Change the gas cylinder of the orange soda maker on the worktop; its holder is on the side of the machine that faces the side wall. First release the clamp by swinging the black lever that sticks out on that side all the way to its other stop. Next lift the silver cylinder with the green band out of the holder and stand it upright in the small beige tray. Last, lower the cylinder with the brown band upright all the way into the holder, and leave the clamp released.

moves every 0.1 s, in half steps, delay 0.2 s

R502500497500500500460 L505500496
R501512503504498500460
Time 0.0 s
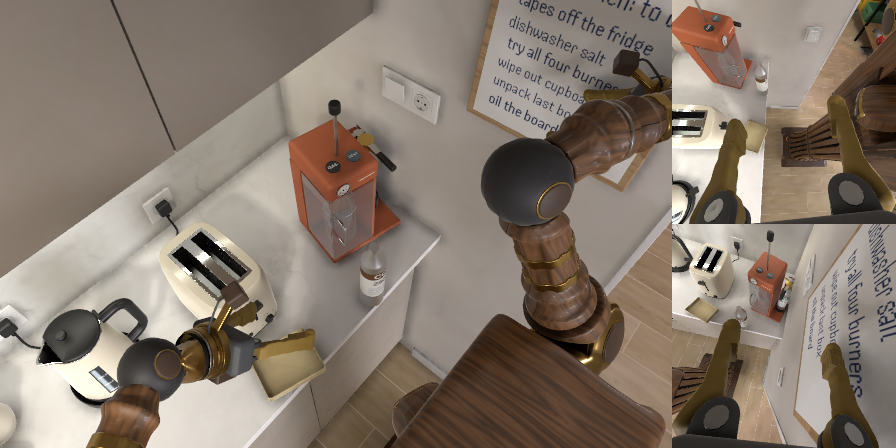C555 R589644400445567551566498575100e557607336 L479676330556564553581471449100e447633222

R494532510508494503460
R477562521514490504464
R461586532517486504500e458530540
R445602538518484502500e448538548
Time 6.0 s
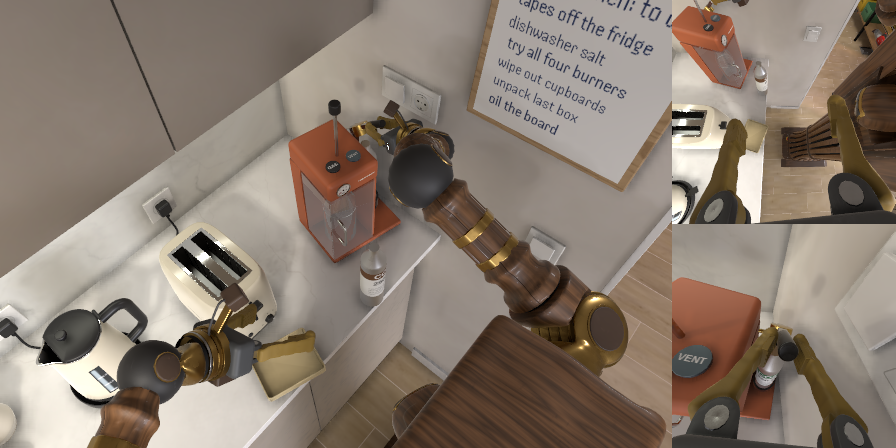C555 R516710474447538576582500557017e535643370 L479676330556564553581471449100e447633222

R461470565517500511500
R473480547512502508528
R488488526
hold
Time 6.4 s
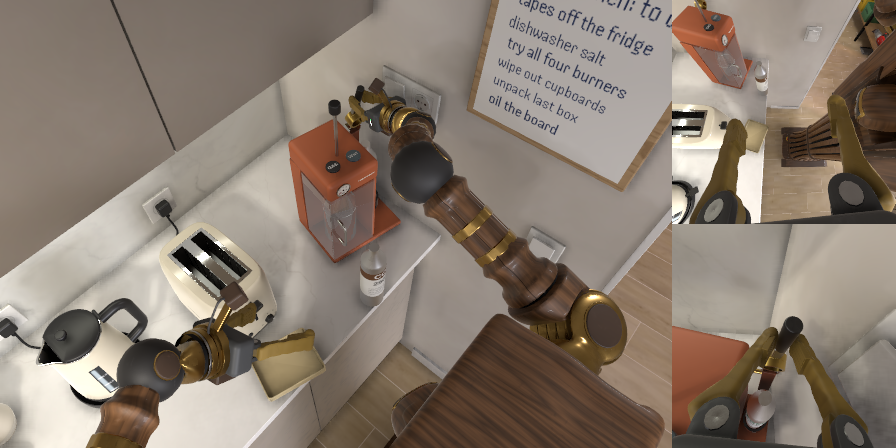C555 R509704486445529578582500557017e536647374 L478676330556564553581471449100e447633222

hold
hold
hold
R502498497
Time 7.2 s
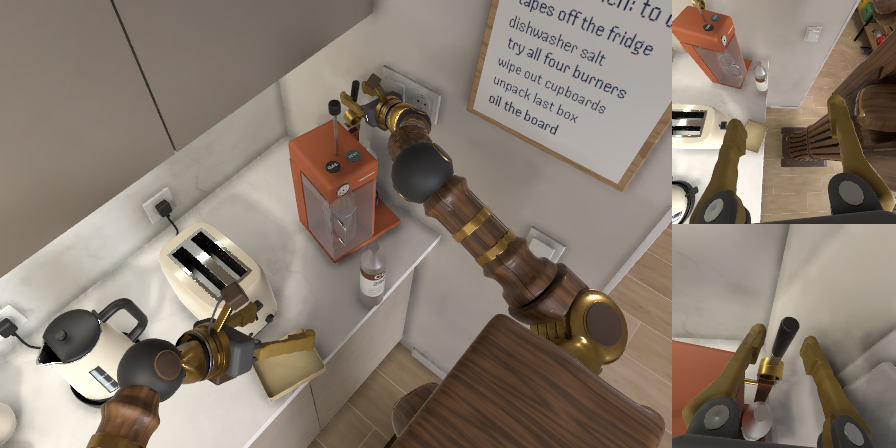C555 R507703488446526580583499556045e537649376 L479676330556564553581471449100e447633222

R517518473488494492500
R527536461480490487500e511508516
R532554454475488484500
R532580454472486480500
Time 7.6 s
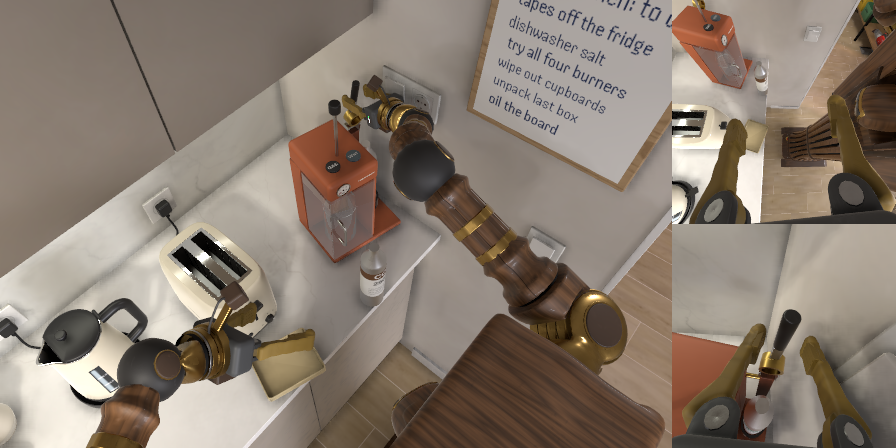C555 R509706486445532577581500559045e538647376 L479676330556564553581471449100e447633222

R527598458472486480500
R517610470474486481500
R507616481477490483500e506580546
R499612494484492488500e502596546
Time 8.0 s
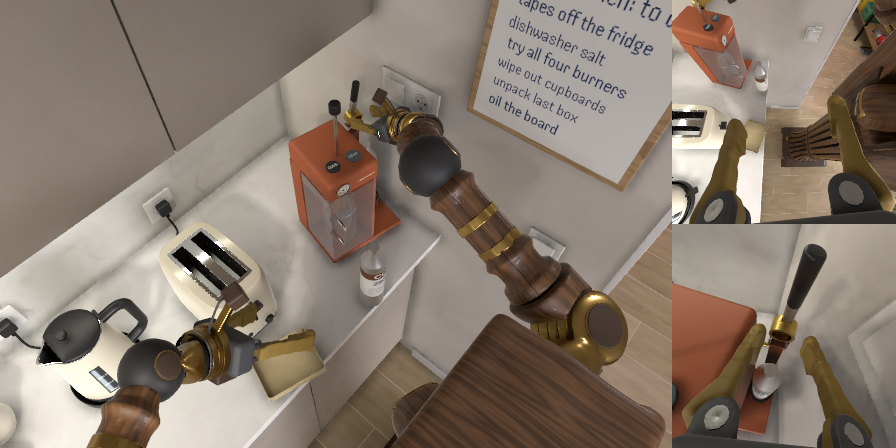C555 R513720479444549567577500564045e540647379 L479676330556564553581471449100e447633222

R493602500489494491500
R491578504
R493556503
R497532501
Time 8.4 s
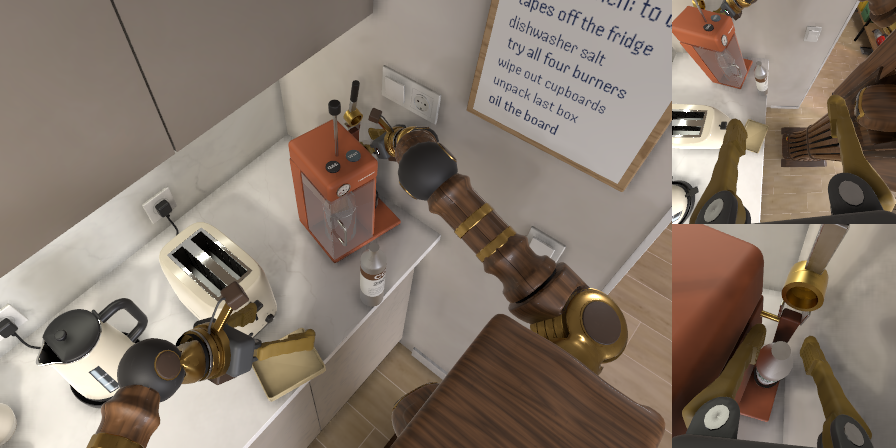C555 R512736480444557561574501567045e540656383 L479676330556564553581471449100e447633222

hold
R502504494
R503500492500500500460
R503500492500500500460
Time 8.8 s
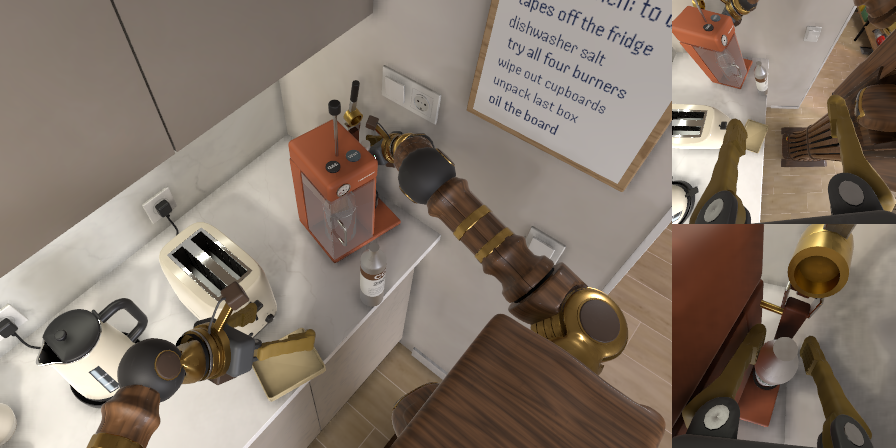C555 R511741481445557560574500567045e541661385 L479676330556564553581471449100e447633222

R504500493500500500460
R503500495498500499465
hold
hold
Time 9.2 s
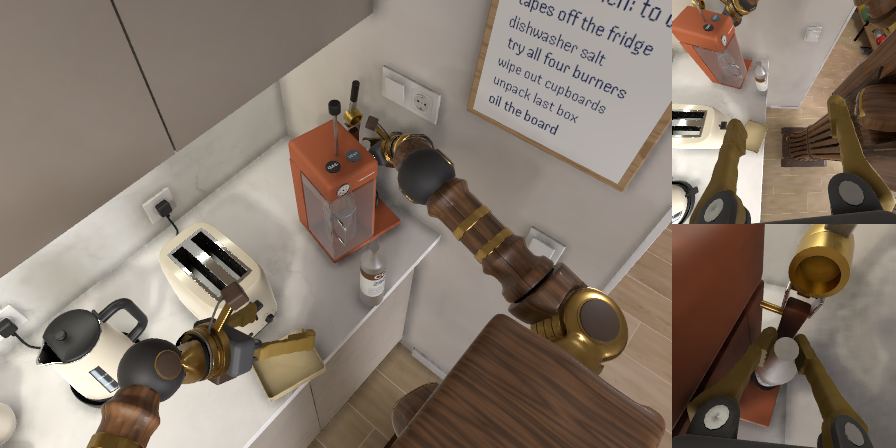C555 R511741481445557561574500567019e540661385 L479676330556564553581471449100e447633222

hold
hold
R503500492
R503498492
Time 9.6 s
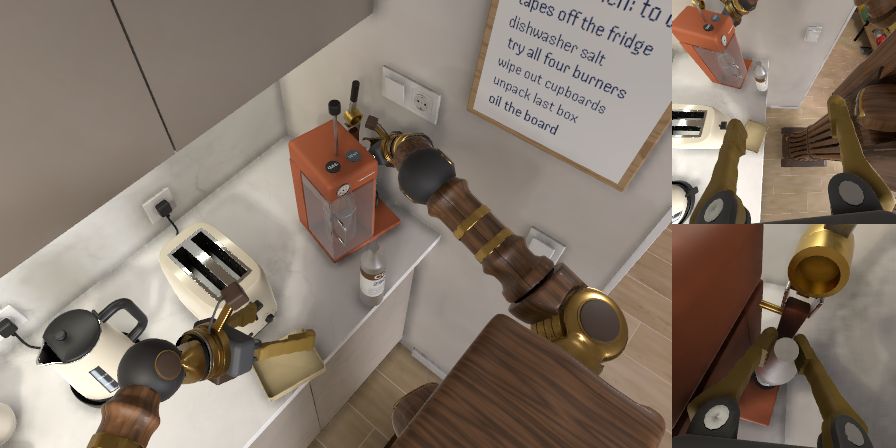C555 R511741481445558561574500567018e541661385 L479676330556564553581471449100e447633222

R503490492
R502478494
R502460494
R505444492e503494502
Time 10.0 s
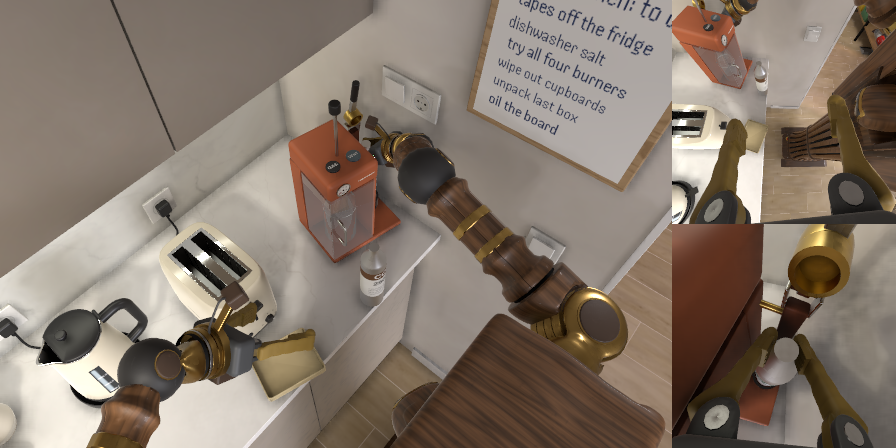C555 R511741481445558560574500567018e541661385 L479676330556564553581471449100e447633222

R512440481e499488497
R519446474
R528448463502500501500
R540446452
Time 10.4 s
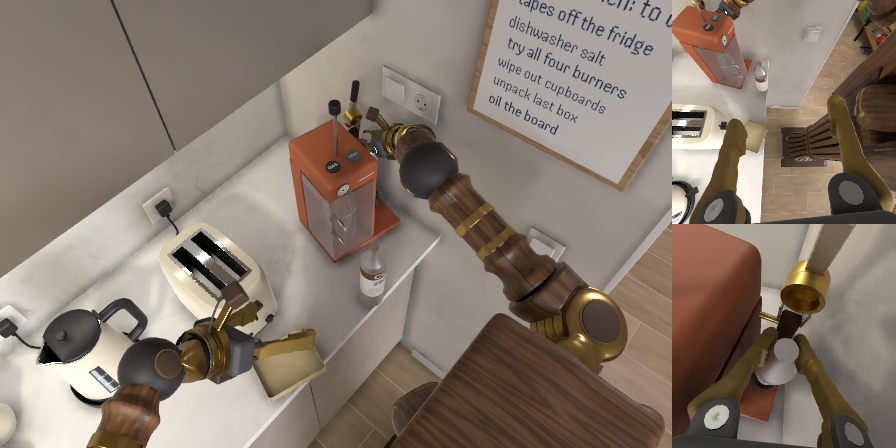C555 R512734480445558560574501567018e541656384 L479676330556564553581471449100e447633222

R555436440
R565426428500500500500e500446467
R571416417
R571406410500498500500
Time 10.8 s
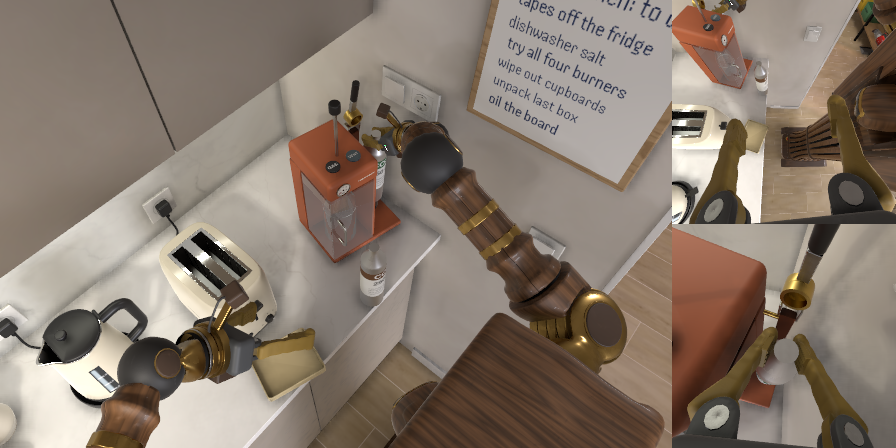C555 R518725474445557561575500567018e541647379 L479676330556564553581471449100e447633222

R564398406500494500500
R555392402500488500500e519428441
R540390400500482500500
R524388399498476499500
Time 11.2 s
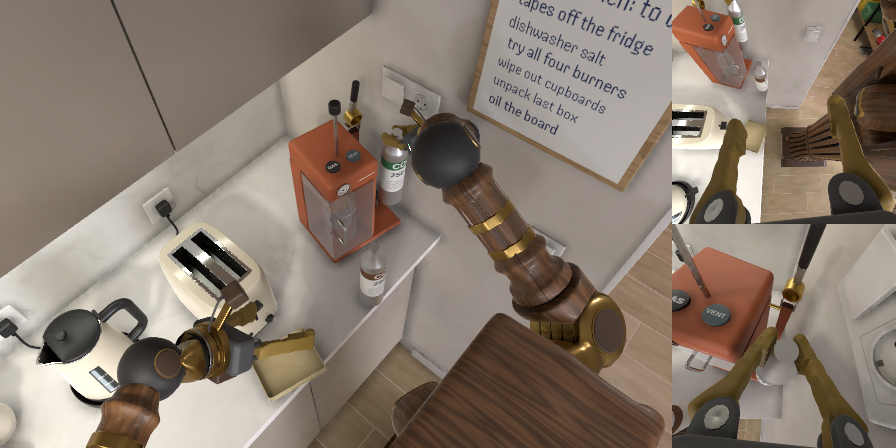C555 R530708458444556560573500568018e544628366 L479676330556564553581471449100e447633222

R500394403498472499500
R482402406498470499500e509462434
R456414408500466500500e494478439
R435424409500462500500e488488445
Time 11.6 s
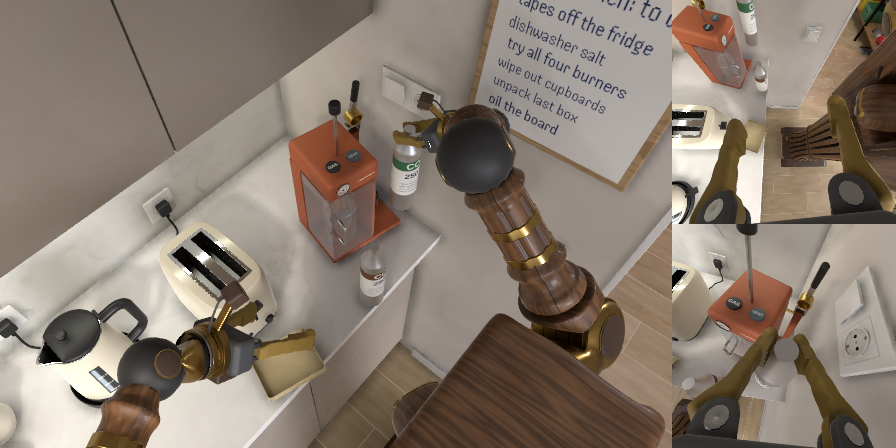C555 R531692443436557552563501578018e549616352 L479676330556564553581471449100e447633222

R411440408500458500500e501486458
R395454407500456500500e503490469
R387472405500456500500e510492485
R386486399500454500500e500500496
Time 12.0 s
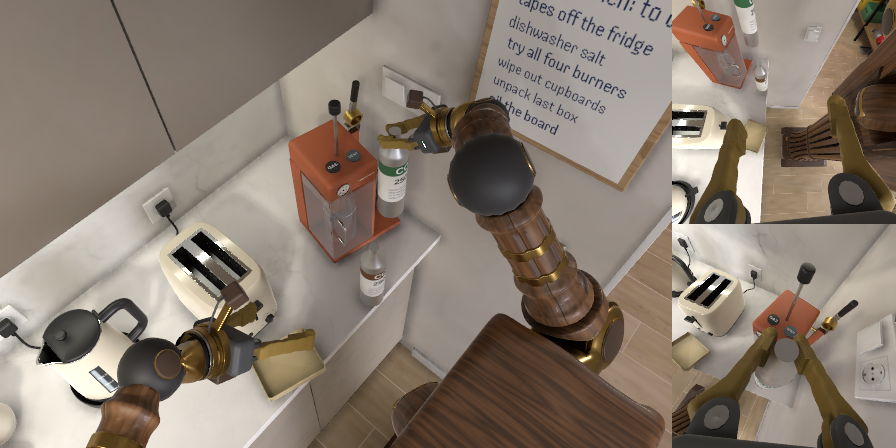C555 R520682430427557539548501588018e550612343 L478676330556564553581471449100e447633222

R389504394500454500500e501502513
R394520390500454500500e502504527
R404536387500458500500e497510538
R414548386500460500500e490514546
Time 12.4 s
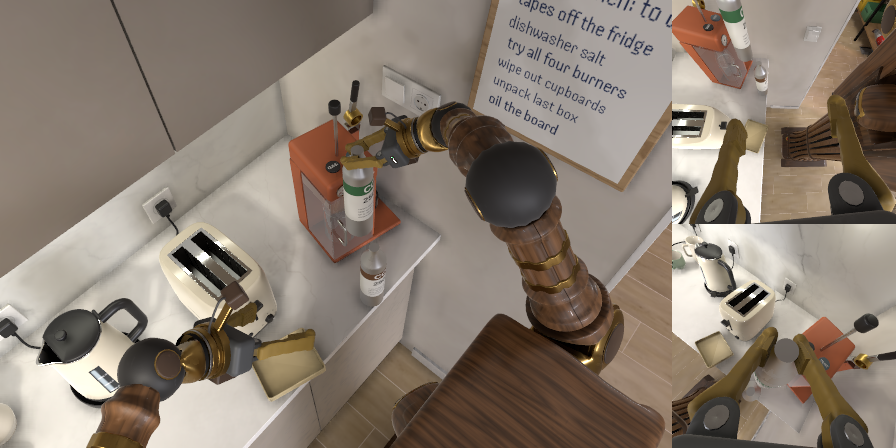C555 R499682413420557517522501598018e554608336 L478676330556564553581471449100e447633222

R421558386500464500500e478522550
R425566386499466502500e472528558
R430572387499470502500e461536558
R433578386499474502500e448544552
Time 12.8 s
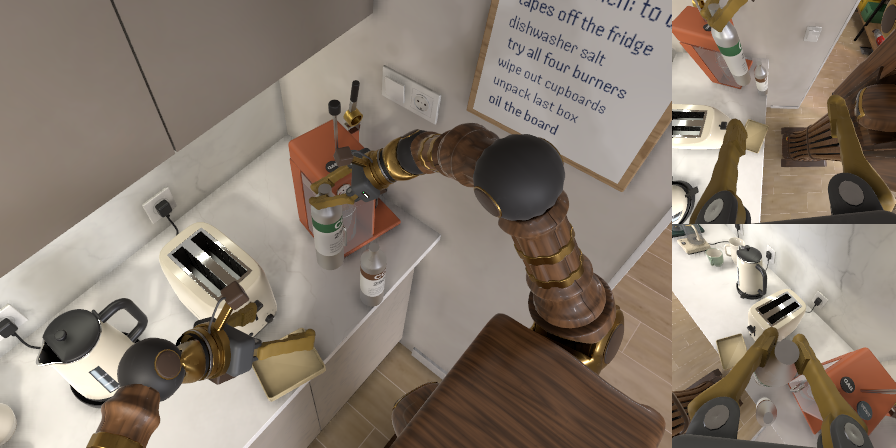C555 R486690397418557502503500600017e556608338 L479676330556564553581471449100e447633222

R436582388499478502500e443550556
R439586390500480500500e435560554
R442592394498482499500e435566561
R446596399498484499500e430576565
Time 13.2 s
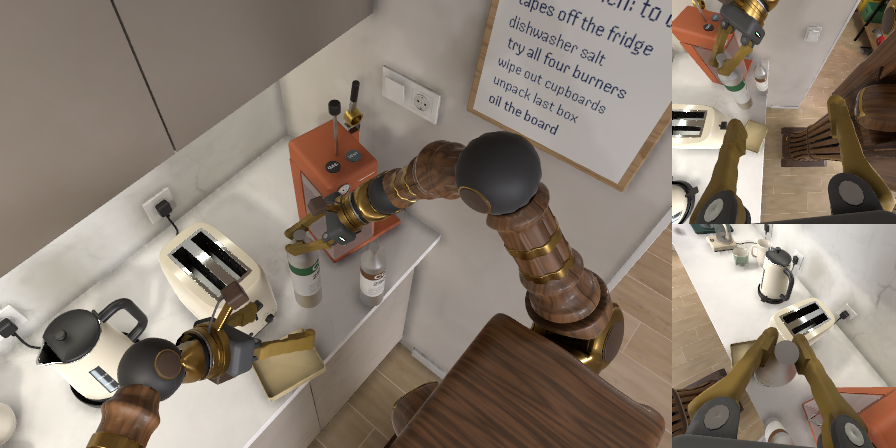C555 R473705378418557490488500599017e550613344 L479676330556564553581471449100e447633222

R452598408497486501500e429582564
R462596419497488501500e432588563
R471588434e441588560
R481576448498494499500e447582547
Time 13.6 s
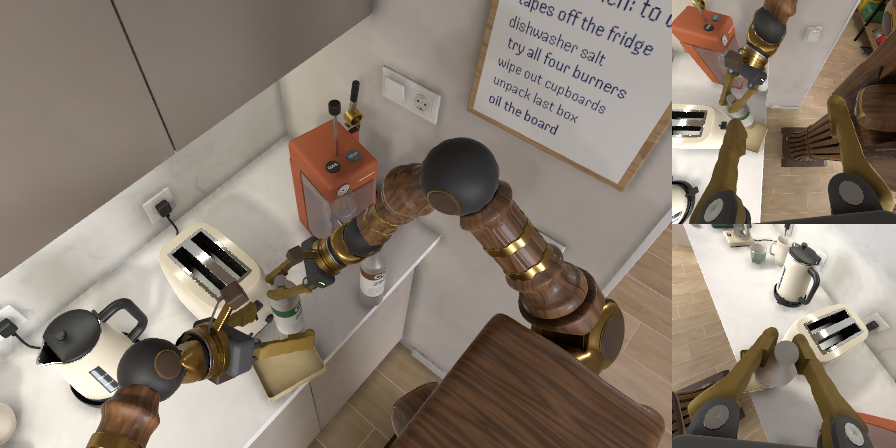C555 R464722364419557483480500598017e540622350 L478676330556564553581471449100e447633222

R490562463e456572539
R496546473e469562542
R501526484e481548540
Re492534535
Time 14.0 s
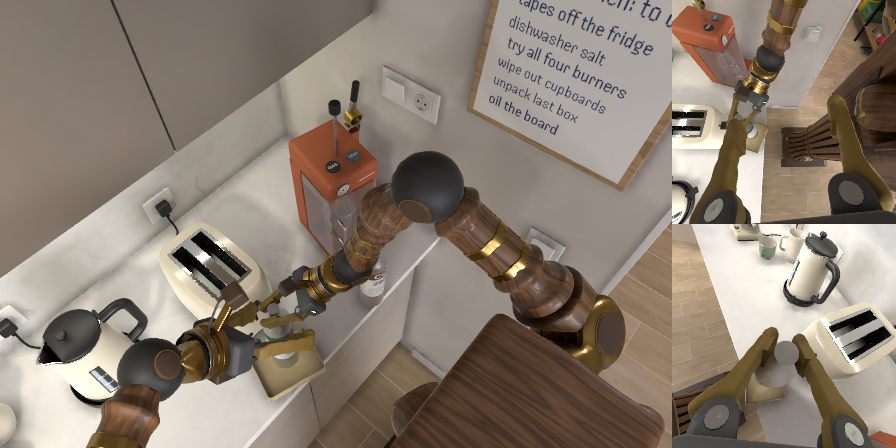C555 R461733359420557481477500597017e535629352 L478676330556564553581471449100e447633222

hold
R505496492
hold
hold
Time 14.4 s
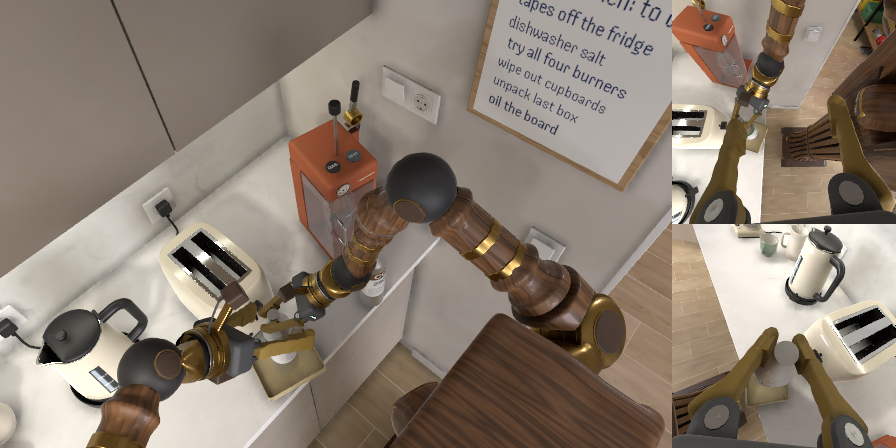C555 R460735358420557481477501597017e533632355 L479676330556564553581471449100e447633222

hold
hold
R504496490
hold
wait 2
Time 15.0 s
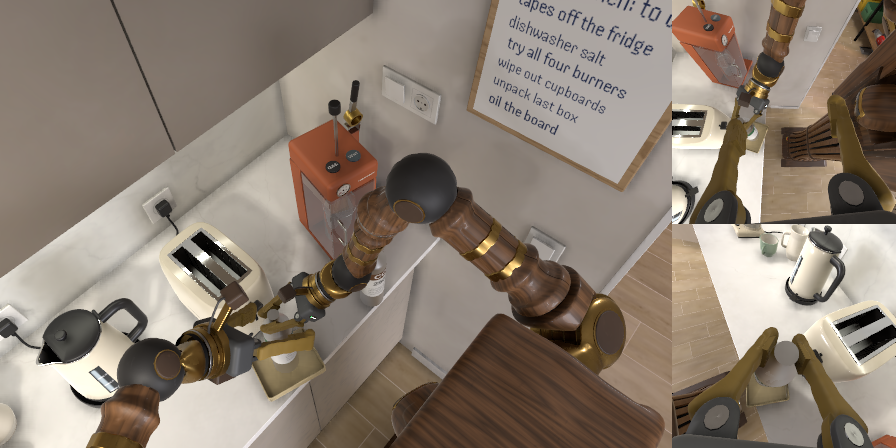C555 R460735358420557481477501597017e533632354 L479676330556564553581471449100e447633222

hold
R507506493502500501500
R509516494503500502500
R509534494e480552535
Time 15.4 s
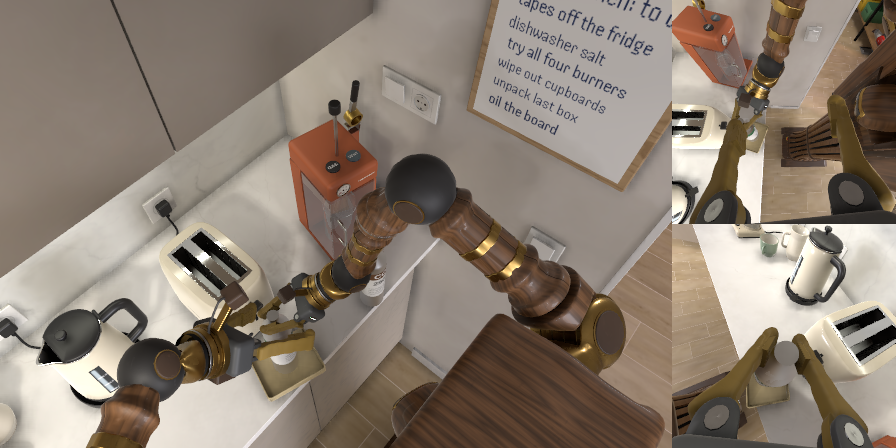C555 R460736357420557481477501597017e533632354 L479676330556564553581471449100e447633222

R506542494502498501500e486560552
R506540494e487560554
R504534493500500500529e489552543
R505520492e492538528
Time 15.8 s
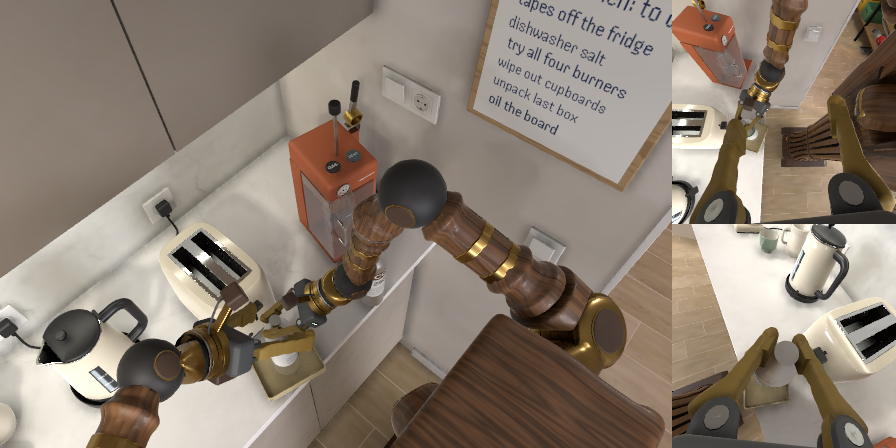C555 R461743358419556482477498597017e530638358 L478676330556564553581471449100e447633222

Re494530520
hold
hold
hold
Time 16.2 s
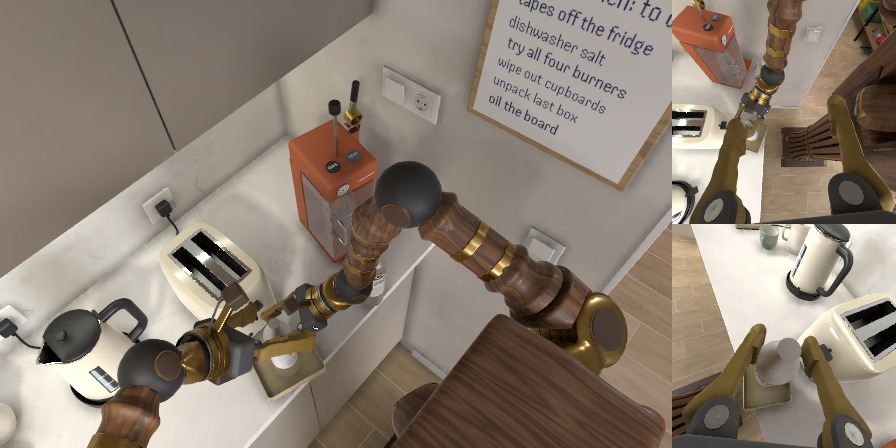C555 R461745357419556482477498597046e529640359 L479676330556564553581471449100e447633222

R503498495
hold
hold
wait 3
R515478498
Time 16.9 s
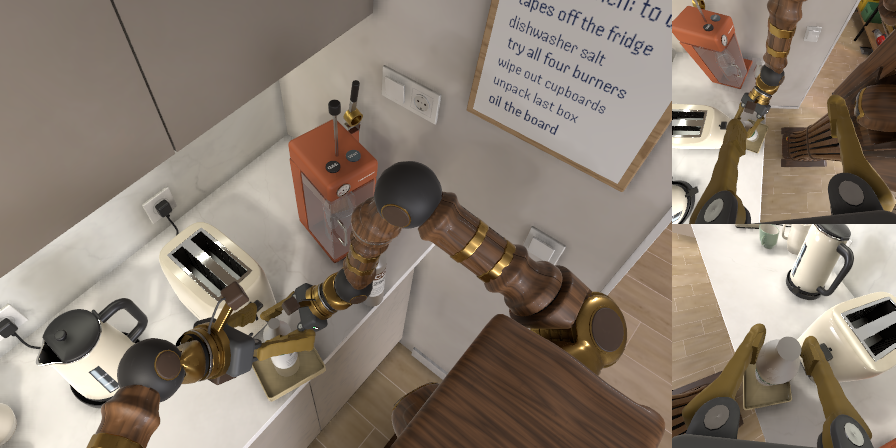C555 R461745357420557482477498597046e529640359 L479676330556564553581471449100e447633222

R531456503498502499500
R554428513498506499500
R574416521498510499500
R591418536498514499500
R603432551496518500500
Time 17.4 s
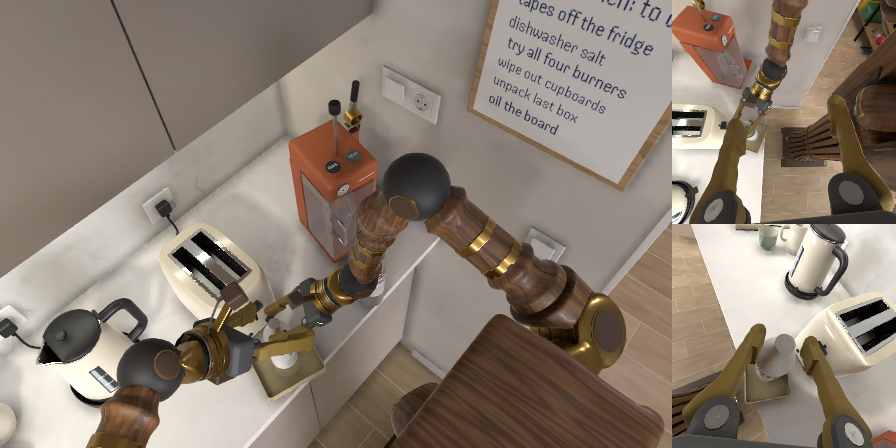C555 R466738359420557484479498598046e536631359 L479676330556564553581471449100e447634222

R607462570496522500500
R610488584496526500500
R611508594497530501500
R609516600497532501500e543522570
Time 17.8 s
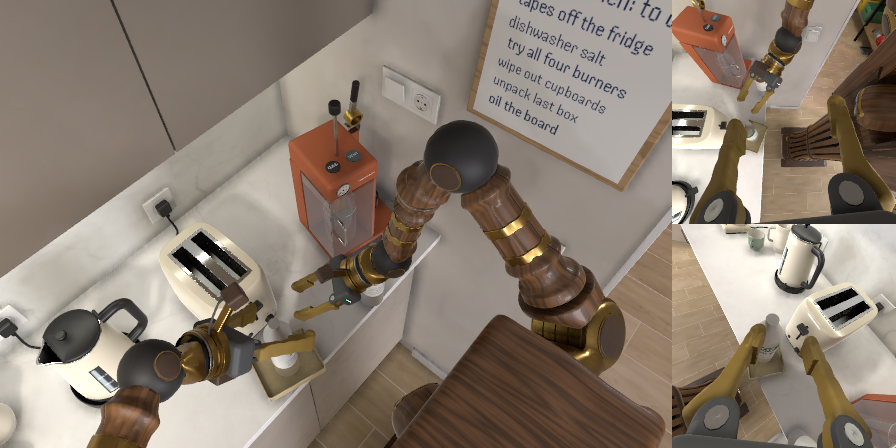C555 R480728367419557490488500599046e547623361 L479676330556564553581471449100e447634222

R607516604499534502500
R606516605500536500500
R605516600501536498500
R600516592502534497500
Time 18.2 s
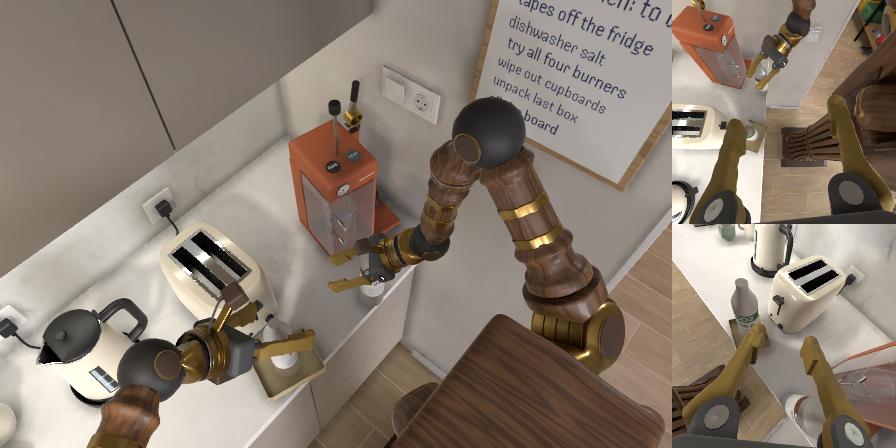C555 R499729386418557506508501600046e559623373 L479676330556564553581471449100e447634222

R586514574502528497500
R566512556503522499500
R541508533
hold
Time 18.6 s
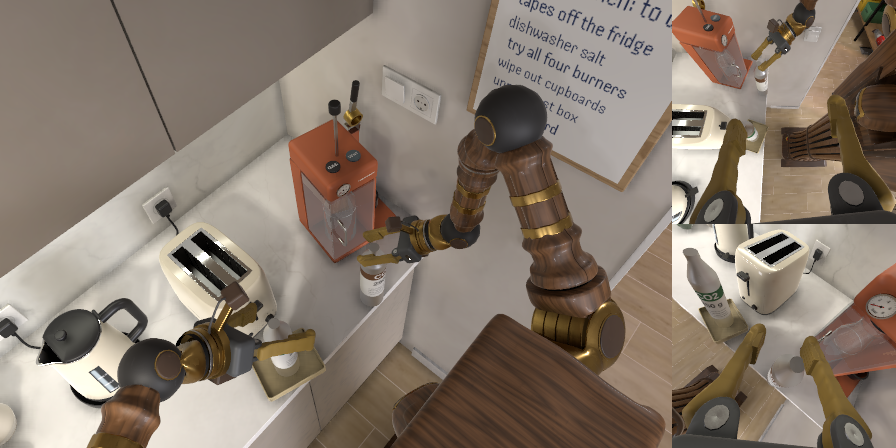C555 R513732399420557519524501597046e565624378 L479676330556564553581471449100e447633222

hold
hold
hold
hold
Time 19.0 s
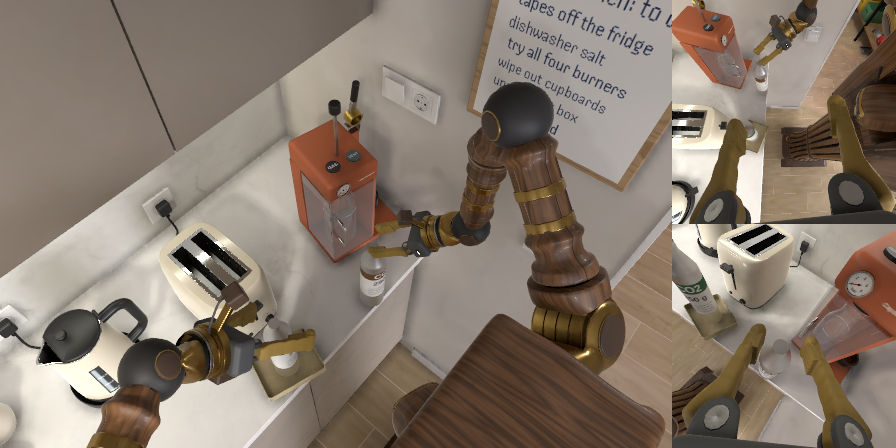C555 R518733403421557524530500596046e568626380 L479676330556564553581471449100e447633222

R504500498
hold
R503500499
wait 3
R498518499
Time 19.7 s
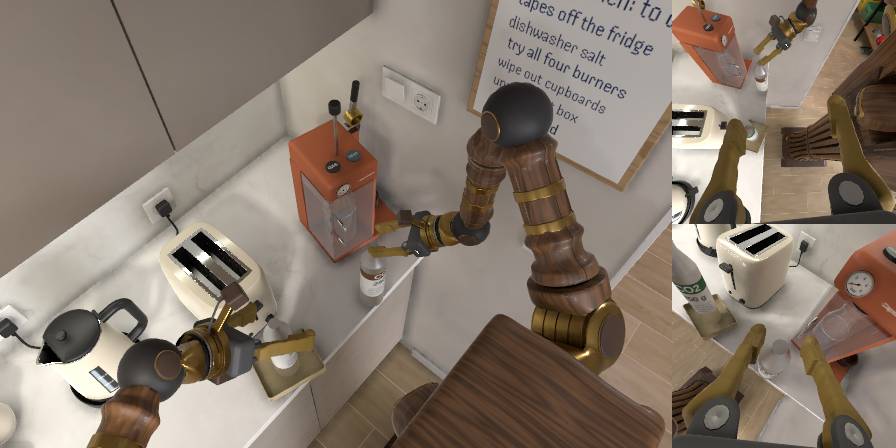C555 R517733404422557524530500595046e568626380 L479676330556564553581471449100e447633222

R492536502501500498500
R483556504
R480562506
R482556503
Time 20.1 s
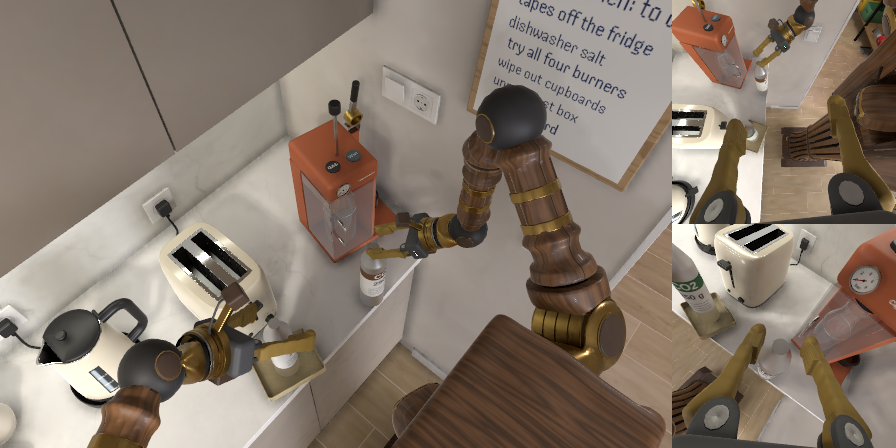C555 R516736404422557525530500595046e566628382 L479676330556564553581471449100e447633222

R487542501
R494526498
hold
hold
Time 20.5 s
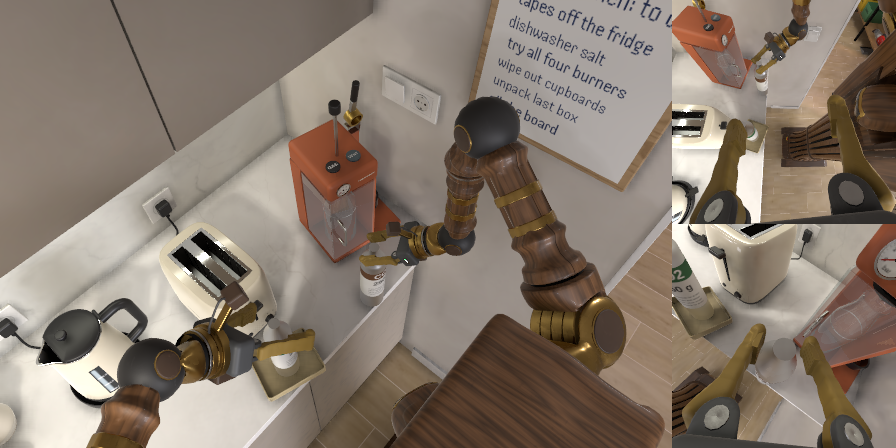C555 R513745405422558525530499595046e561637386 L479676330556564553581471449100e447633222

R504500498500500500460
R504498498500500500460
R504498498500500500460
R504500498500500500472
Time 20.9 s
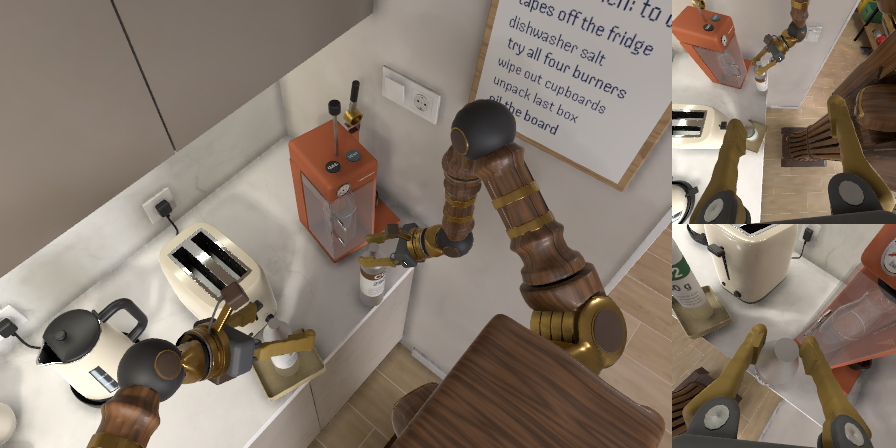C555 R513746405422557525530500595037e560638387 L479676330556564553581471449100e447633222

hold
hold
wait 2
R504492498
R504482498
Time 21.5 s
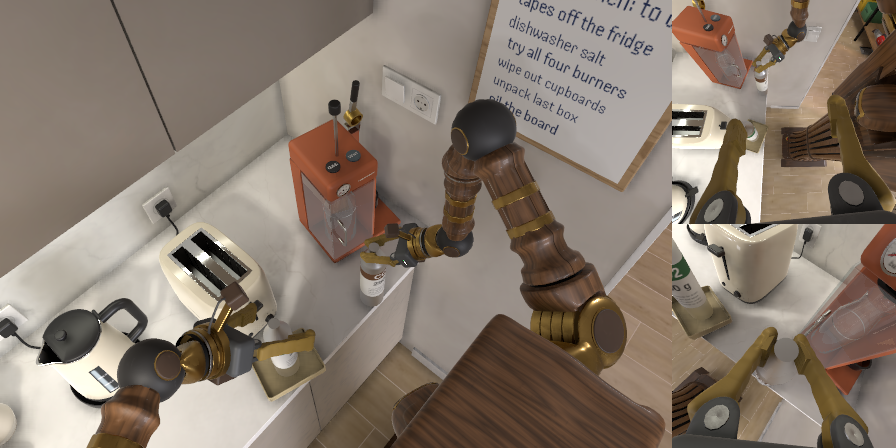C555 R512746405422557525530500595019e560638387 L479676330556564553581471449100e447633222

R508468503500506500500e494482484
R511454509500510500500e500470478
R521446523500518500500e508464477
R530442538500524500500e518464479
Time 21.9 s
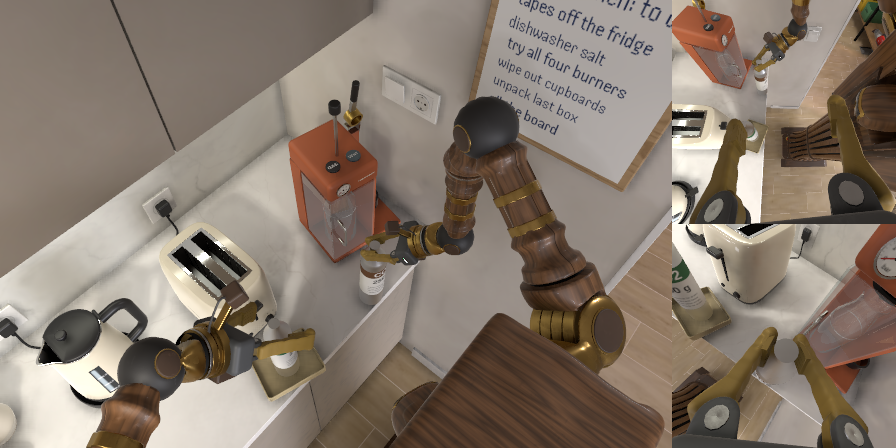C555 R513744406423558526531500595018e560636386 L479676330556564553581471449100e447633222

R545444559500530500500e525468483
R553448576502532501500
R563452595502536501500
R567456607502540501500
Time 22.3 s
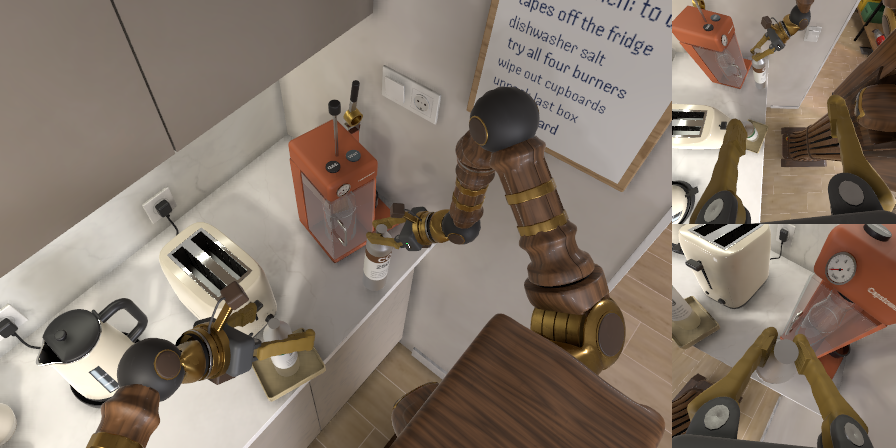C555 R518735413427558536544500590018e564628382 L479676330556564553581471449100e447633222

R569460615500544500500
R567468618500544500500
R557474615500542500500
R544480606502540501500
